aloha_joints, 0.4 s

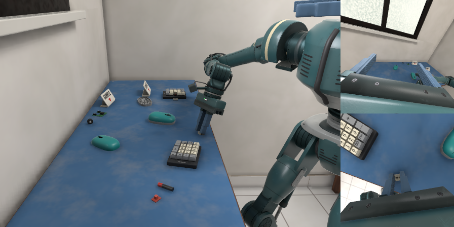R joints 25 66 -37 137 -129 87 56, 372 -264 21, 36 1 -93, 2 -100 0, 16. L joints 61 38 -14 130 -108 68 23, 428 96 431, 62 -78 -7, -78 -62 3, 110. Torso joints 355. Base. Camera 907 432 444, -47 -80 -38, -86 51 0
[1.068, 0.661, -0.250, 2.270, -1.881, 1.185, 0.395, 1.00, 0.439, 1.156, -0.648, 2.389, -2.254, 1.517, 0.970, 0.15, 0.355, 0.000, 0.000, 0.000]

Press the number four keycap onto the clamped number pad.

[1.067, 0.661, -0.250, 2.270, -1.881, 1.184, 0.395, 1.00, 0.507, 1.172, -0.588, 2.412, -2.155, 1.606, 1.019, 0.13, 0.355, 0.000, 0.000, 0.000]
